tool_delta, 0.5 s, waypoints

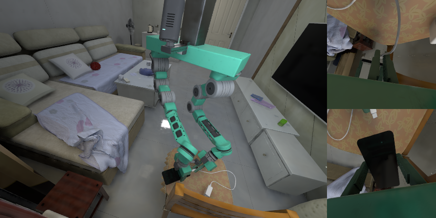R 157 737 309, 0 100 0, 34 0 -94, 74. L 257 759 335, -63 73 -27, 40 0 -92, 10. Base. Camera 1334, 5 63 78, 100 -9 0

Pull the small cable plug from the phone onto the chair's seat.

R398382495500500481491 L497529576478508474491 B500500500
